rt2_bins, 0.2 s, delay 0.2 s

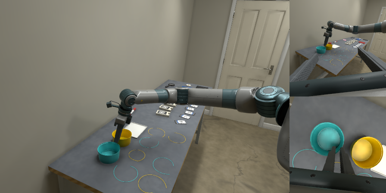R 664 -570 97, 19 -10 -98, -44 -90 1, 14. L 620 54 277, -16 -98 -7, -95 14 27, 128. Camera 804 286 685, -29 -89 -36, -96 29 6

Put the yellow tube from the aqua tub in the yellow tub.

0 94 138 127 119 110 126 227 128 128 128 128 128 128 0
